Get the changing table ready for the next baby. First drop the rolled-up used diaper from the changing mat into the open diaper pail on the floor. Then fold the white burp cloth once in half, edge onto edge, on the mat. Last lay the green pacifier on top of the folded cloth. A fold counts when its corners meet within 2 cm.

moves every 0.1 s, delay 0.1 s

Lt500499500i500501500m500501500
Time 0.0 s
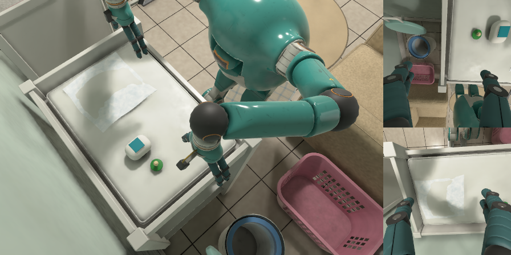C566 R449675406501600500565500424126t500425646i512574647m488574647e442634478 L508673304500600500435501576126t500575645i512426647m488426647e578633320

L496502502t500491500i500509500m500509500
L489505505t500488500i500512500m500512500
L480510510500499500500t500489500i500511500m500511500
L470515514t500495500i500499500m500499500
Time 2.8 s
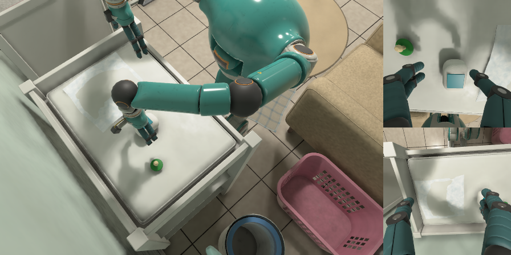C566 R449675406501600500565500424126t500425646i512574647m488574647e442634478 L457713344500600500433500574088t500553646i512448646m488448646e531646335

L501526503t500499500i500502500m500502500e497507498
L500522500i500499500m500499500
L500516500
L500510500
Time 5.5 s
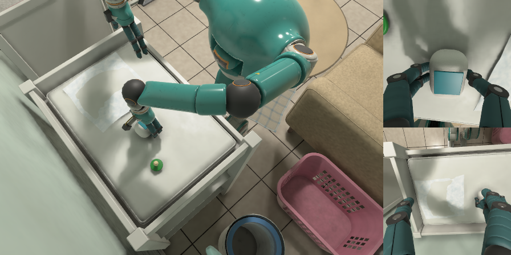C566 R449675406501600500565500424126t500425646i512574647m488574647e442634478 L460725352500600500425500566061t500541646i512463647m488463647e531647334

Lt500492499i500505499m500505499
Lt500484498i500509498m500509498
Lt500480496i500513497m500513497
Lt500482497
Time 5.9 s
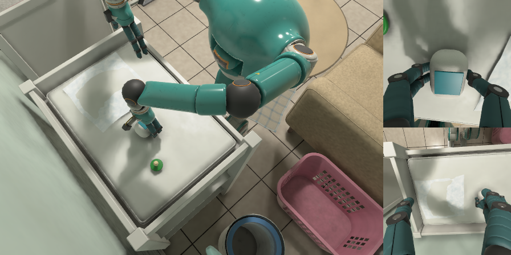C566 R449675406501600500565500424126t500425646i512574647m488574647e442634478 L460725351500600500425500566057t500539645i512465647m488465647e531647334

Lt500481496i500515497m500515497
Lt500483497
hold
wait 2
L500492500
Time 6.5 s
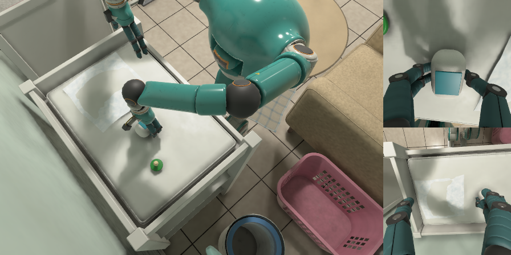C566 R449675406501600500565500424126t500425646i512574647m488574647e442634478 L460725352500600500425500566051t500536645i512468646m488468646e531647334

L500483500
L501472499
L503464498
L505461496e510482504
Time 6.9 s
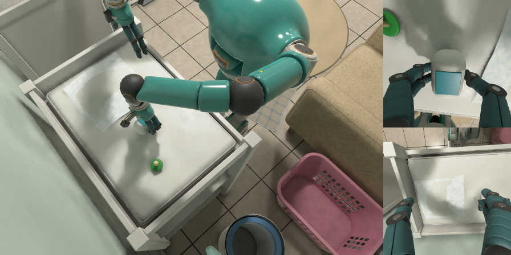C566 R449675406501600500565500424126t500425646i512574647m488574647e442634478 L460716351500600500425500566050t500535645i512468646m488468646e532644335

L506465495
L506473495
L504482496
L502491498
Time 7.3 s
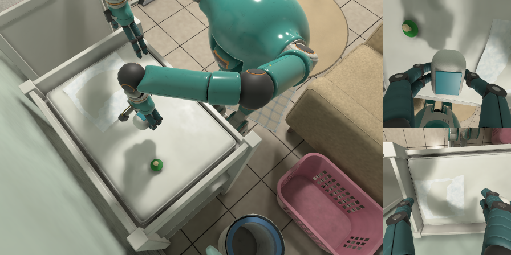C566 R449675406501600500565500424126t500425646i512574647m488574647e442634478 L463703349500600500425500566050t500535645i512468646m488468646e536638336

hold
hold
hold
L506500495500499500500
L514500488
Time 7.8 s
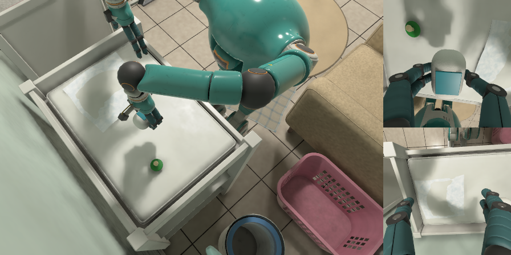C566 R449675406501600500565500424126t500425646i512574647m488574647e442634478 L463701349500600500425500566050t500535645i512468646m488468646e537637336

L523499479499498501500
L530499473498497501500
L536498468498496501500e538493481
L539499465498496500500e541494482
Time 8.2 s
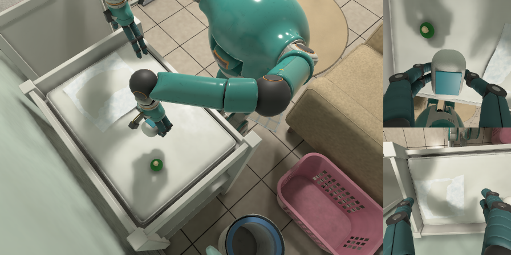C566 R449675406501600500565500424126t500425646i512574647m488574647e442634478 L472701341499600498423500564050t500535645i512468646m488468646e547636329

L540498464498496500500e543498482
L540498465498496501500e542501484
L540499464498496501500e543504485
L539498465498496500500e541510485
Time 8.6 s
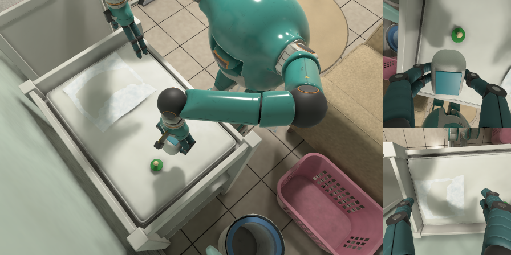C566 R449675406501600500565500424126t500425646i512574647m488574647e442635478 L489700325498600495419501559050t500535645i512468646m488468646e565635321

L540498465498496500500e541514485
L540499465497496500500
L539499464497496501500
L539499465498496500500
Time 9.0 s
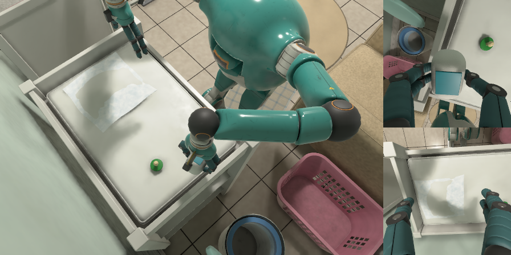C566 R449674406500600500565500424126t500425646i512574647m488574647e442634478 L507700310497600492416502554050t500535645i512468646m488468646e584640315

L539498465498496500500
L540499464498496501500
L540499465498496501500
L540500465497496500500
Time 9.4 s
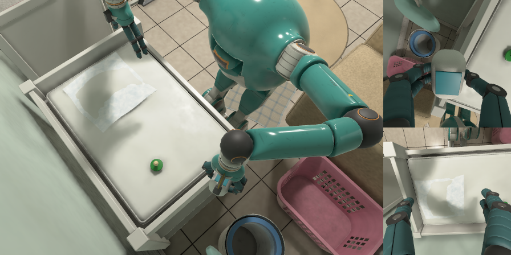C566 R449675406501600500565500424126t500425646i512574647m488574647e442634478 L524699294496599489413502549050t500535645i512468646m488468646e600646314

L539504465497495500500
L538510466498495501500
L537517467497495501500
L535523469497495501500
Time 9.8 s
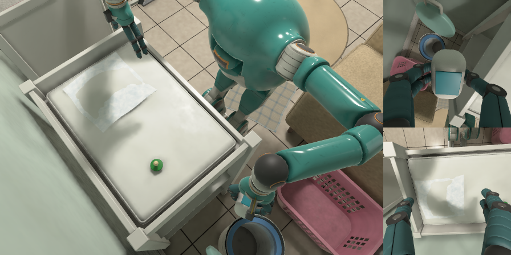C566 R449675406501600500565500424126t500425646i512574647m488574647e442634478 L541701278496599485410502543050t500535645i512468646m488468646e613653315

L531530472497495501500
L527537476497495501500
L522542481497495501500
L517546485497495501500
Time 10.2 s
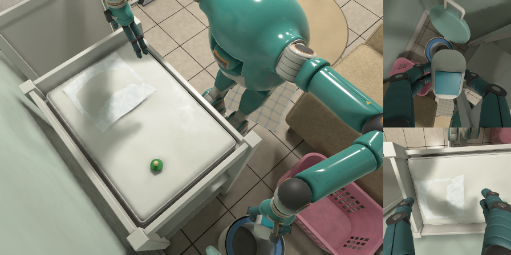C566 R449675406501600500565500424126t500425646i512574647m488574647e442634478 L555714266495598481407502536050t500535645i512468646m488468646e622660317

L513549489497495501500
L509551491497496501500
L507551493497496501500
L506551495498496501500
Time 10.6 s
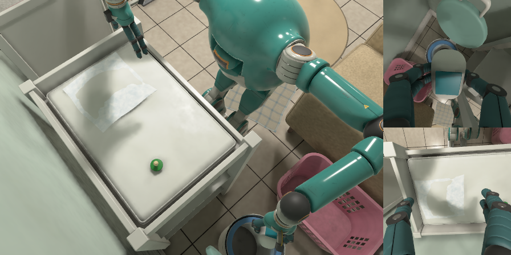C566 R449675406501600500565500424126t500425646i512574647m488574647e442634478 L561736260495597477404502529050t500535645i512468646m488468646e623662317

L506551495498496501500
L506552494497496501500
L507552495497496501500
L507551495498496501500
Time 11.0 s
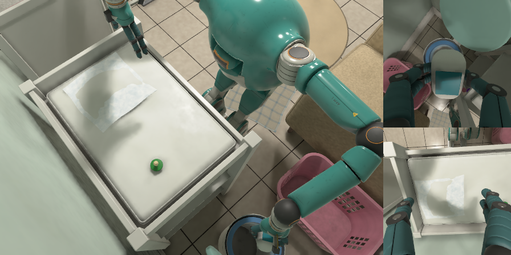C566 R449675406500600500565500424126t500425646i512574647m488574647e442634478 L564759258496596473403502523050t500535645i512468646m488468646e618665313

L506551495498496501500
L506552494497496501500e479523488
L506551494497496501500e481528489
L506551495498496501500
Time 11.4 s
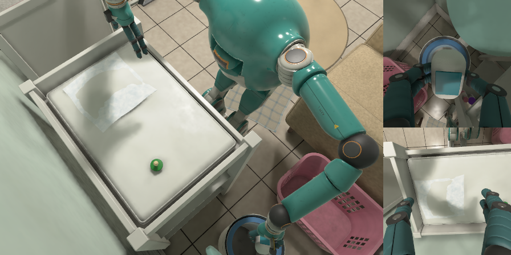C566 R449675406500600500565500424126t500425646i512574647m488574647e442634478 L567782255496595470401501517050t500535645i512468646m488468646e608672308

L505547495498497501500
L505541495498497501500
L504531497498497500500
L502519497
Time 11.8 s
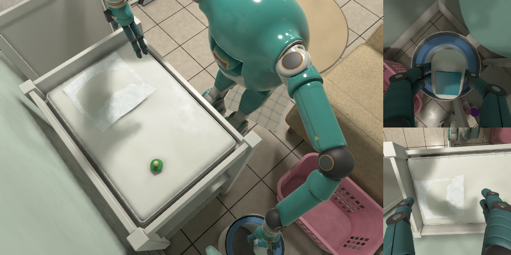C566 R449675406500600500565500424126t500425646i512574647m488574647e442635478 L569803253496594467401500511050t500535645i512468646m488468646e599686305

L501509498
hold
hold
hold
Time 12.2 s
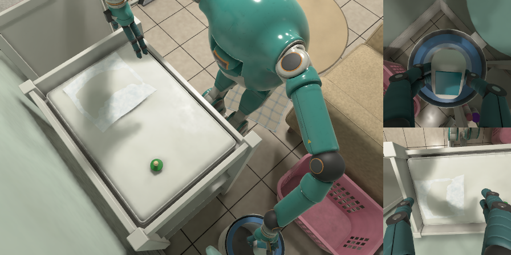C566 R449675406500600500565500424126t500425646i512574647m488574647e442635478 L570808253497594466401501510050t500535645i512468646m488468646e596690304

Lt500492499i500506499m500506499
Lt500499500i500501500m500501500
Lt500501500i500499500m500498500
Lt500502500i500497500m500497500
Lt500503500i500497500m500497500
Lt500507500i500492500m500492500
Lt500512500i500488500m500488500
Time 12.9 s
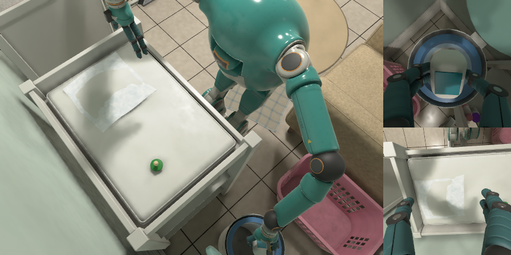C566 R449675406501600500565500424126t500425646i512574647m488574647e442635478 L570808253497594466401501510059t500540645i512464646m488464646e596690304

Lt500509500m500490500
Lt500503500i500495500m500495500
hold
hold
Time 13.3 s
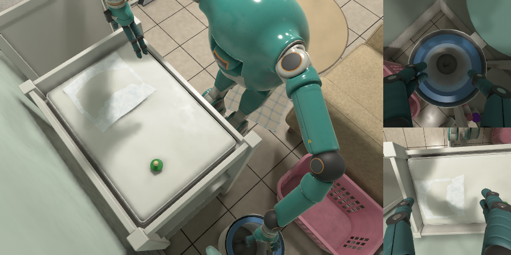C566 R449675406501600500565500424126t500425646i512574647m488574647e442635478 L570808253497594466401501510078t500549646i512454646m488454646e597690304

hold
Rt500505500i500495500m500495500 L499492501500499501500t500494500i500505500m500505500
Rt500512500i500488500m500488500 L498482502500498501500
Rt500511500i500489500m500489500 L497468503501497501500i500505500m500505500
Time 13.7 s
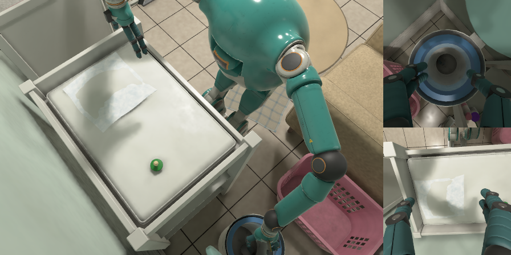C566 R449675406501600500565500424125t500428646i512570647m488570647e442635478 L570806253497594466400500509073t500546646i512456646m488456646e597689304

Rt500509499i500490499m500490499 L495458504502496500500t500496500i500505500m500505500
Rt500507499i500490499m500490499 L495451505502496500500t500496500i500505500m500505500
Rt500506500i500489500m500489500 L494448505502496501500t500499500i500501500m500501500e522469510
Rt500506500i500488500m500488500 L495447505503495501500t500495500i500504500m500504500
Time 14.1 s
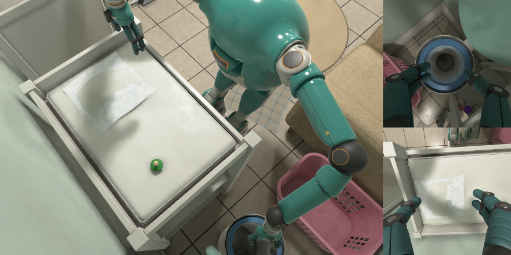C566 R449675406501600500565500424095t500442645i512554646m488554646e442635478 L567784255498595468400499503062t500541646i512461646m488461646e608674308

Rt500507500i500487500m500487500 L495447505503495501500t500498500i500502500m500502500
Rt500508500i500488500m500488500 L495447505502495500500t500494499i500505500m500505500
Rt500508500i500495500m500495500 L494447505502495500500t500499500i500500501m500500501
Rt500509500i500495500m500495500 L494447505502495501500t500501500i500499500m500499500
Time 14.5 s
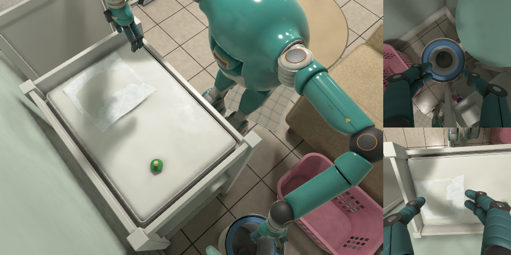C566 R449675406501600500565500424075t500449646i512541647m488541647e442634478 L565763257499596471400498496055t500536645i512464646m488464646e615668312

Rt500509500 L495447504502495501500
Rt500504500i500499500m500499500 L495448505503495500500
Rt500504500i500494500m500494500 L494447505503495500500
Rt500503500i500499500m500499500 L492447506502495501500
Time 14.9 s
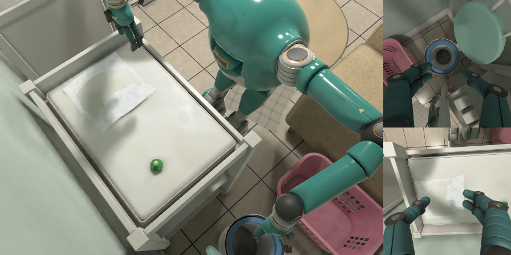C566 R449675406501600500565500424064t500458646i512538647m488538647e442634478 L563740259500597474401497488058t500538645i512463647m488463647e622664316

Rt500506500i500496500m500496500 L491448508502495501500
Rt500502500i500501500m500501500 L488450511503495500500
Rt500501500 L483452515503494500500
L477457520502494501500
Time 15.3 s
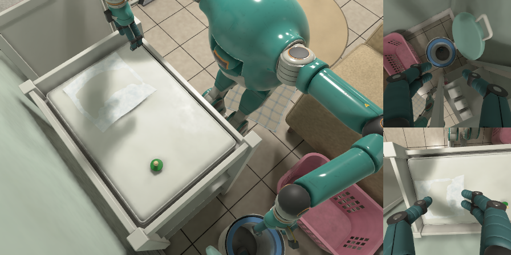C566 R449675406500600500565500424057t500462646i512536647m488536647e442634478 L558717263501597477402497481058t500538645i512463646m488463647e622661317

L472462525502494501500e482489495
L468470529503494501500
L464476532503494501500
R497502500500497500500 L462486534503494500500
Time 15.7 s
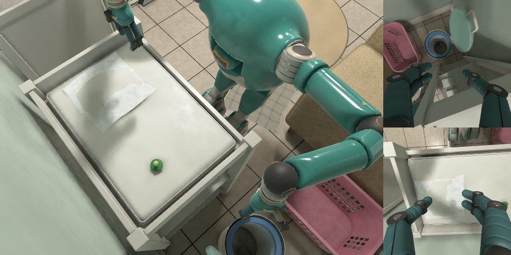C566 R449675406500600500565500424058t500462646i512536647m488536647e442634478 L546702275501598480404496471058t500538645i512463646m488463647e615657314

R494505500500493500500 L461491536502494500500
R489509501500489500500 L460496537502495501500
R486511502500486500500 L460499537502495501500e468490496
R483513502500483500500 L460501536503495501500e466488498
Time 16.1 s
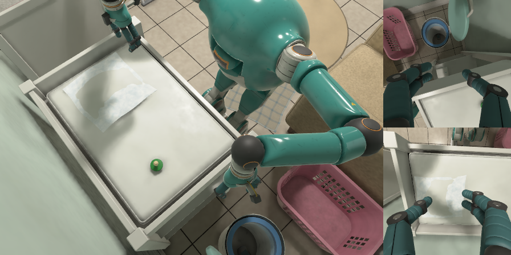C566 R446677406500600500574500432058t500462646i512536647m488536647e441636478 L529698291502599483407496463058t500538645i512463646m488463647e602653311

R482513502500482500500 L460501536503495501500
R481514502500481500500 L460502536502495501500
R481515502500481500500 L461502536502496501500
R481515502500481500500 L460501537502496501500
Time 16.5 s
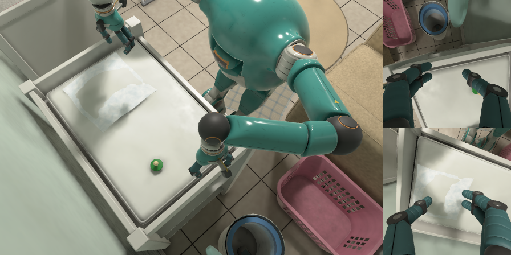C566 R438683407501600500589499455058t500462646i512536647m488536647e438641480 L511699307503599487410497456058t500538645i512463646m488463647e587649311

R482514502500481500500 L460500537502495501500e459491508
R482514502500481501500e497506503 L460501537503495501500e459491511
R482514502500481501500 L460501537502495501500
R482514502500481500500 L461501536502496501500
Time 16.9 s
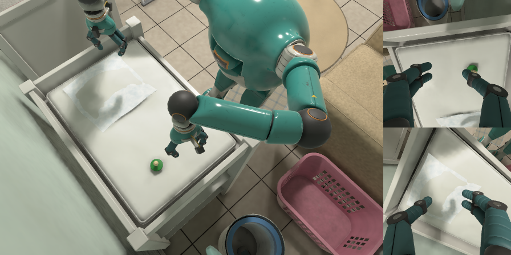C566 R430690408500600500598500483058t500462646i512536647m488536647e436645481 L494699323503599490414497450058t500538645i512463646m488463647e568646314

R481514502500481500500 L461501536502496501500
R481514502500482500500 L461501536502495501500
R482514502500482500500 L460500536502495501500
R482514501499481500500 L460501537502495501500
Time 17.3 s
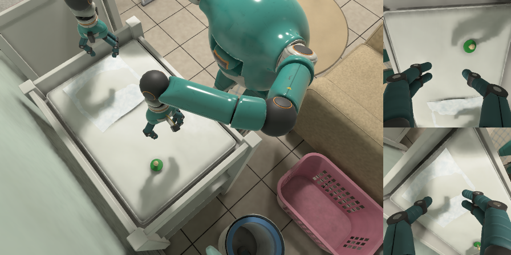C566 R421696409501600501599499511058t500462646i512536647m488536647e434649481 L477700339503600493417498444058t500538645i512463646m488463647e550645321

R482514501499481500500e498506501 L461502537502495501500e462500529
R481514502500481501500 L461505536502496502500
R482513502500481501500 L461507536502496502500
R482515502500481500500 L461511536502495501500
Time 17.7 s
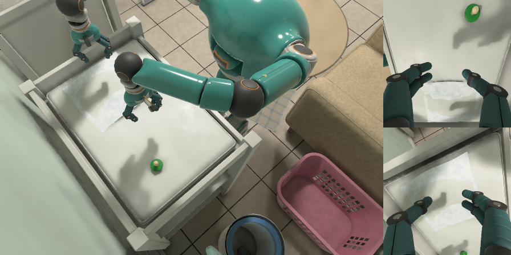C566 R413702410500600500592500539058t500462646i512536647m488536647e433652481 L459701355501600496422499438058t500538645i512463646m488463647e532646334

R481515502500481500500 L463514535502495501500
R483513502500482500500 L466516532502496501500
R486511501500484501500 L470515528501496501500
R489509501500489501500 L477512520501497501500
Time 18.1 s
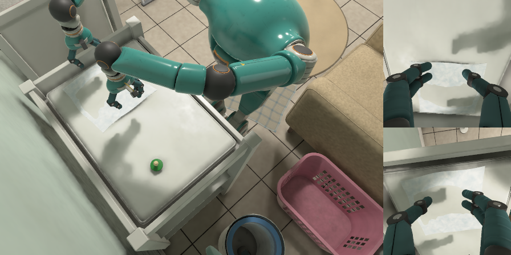C566 R406708410500600500578500562058t500462646i512536647m488536647e431656480 L444707370501600499426500433058t500538645i512463646m488463647e517652350

R493506501500493500500 L485508513501498501500
R497502500500496500500 L493504506
hold
R500500500
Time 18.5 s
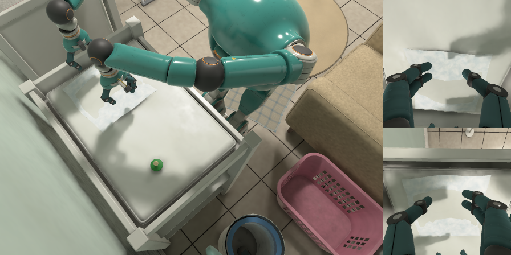C566 R403710411500600500572500570058t500462646i512536647m488536647e431658480 L438710375501600500428501431058t500538645i512463646m488463647e511657359

L500500500
L499501500
R499506501 L499507501
R498514502e499502501 L500514502
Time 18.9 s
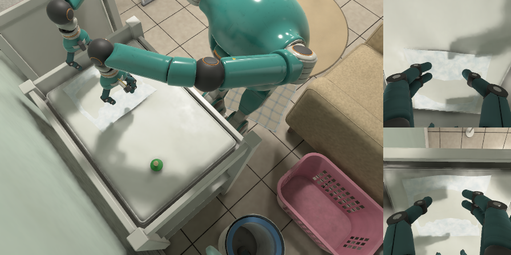C566 R403711411500600500572500570058t500462646i512536647m488536647e431658480 L438711375500600500428500431058t500538645i512463646m488463647e511657359

R497522503e499503502 L499522503
R497526504501500499500 L498526503501500499500
R497525504 L499525503
R498519502 L499519502
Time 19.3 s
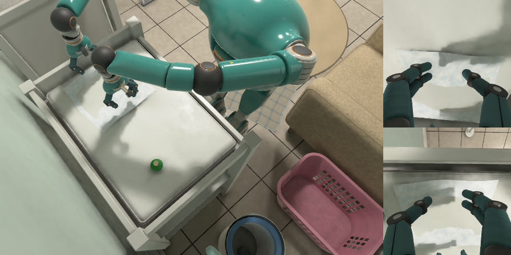C566 R402720412501600501572498570058t500462646i512536647m488536647e430659480 L438721377501600501428502431058t500538645i512463646m488463647e510661358

R499515501 L500515501
R500512501 L500512500
R500511500 L500511500
R500510500 L500510500
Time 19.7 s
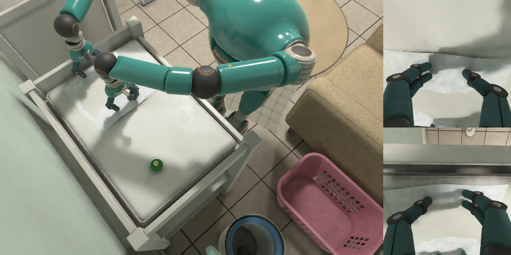C566 R401727413501600501572499570058t500462646i512536647m488536647e430662481 L437727377501600501428502431058t500538645i512463646m488463647e509665358

R500506500 L500506500
R500503500
Ri500501500
Rm500501500
Rt500504500i500496500m500496500 Lt500496500i500504500m500504500
Rt500505500i500495500m500495500 Lt500495500i500505500m500505500
L500504500
